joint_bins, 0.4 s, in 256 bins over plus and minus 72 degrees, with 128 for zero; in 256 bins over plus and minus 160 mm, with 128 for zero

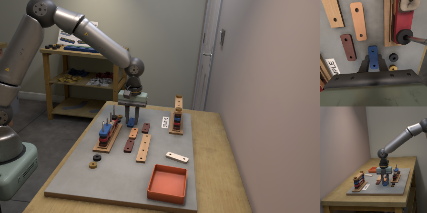R joints 39 25 -37 105 18 56 -82, 216 -450 31, 0 0 -100, 2 100 0, 25. Torso joints 404. Base. Camera -752 -579 501, 93 2 -38, 5 -99 8

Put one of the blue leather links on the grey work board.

128 128 128 128 128 128 128 86 128 128 128 128
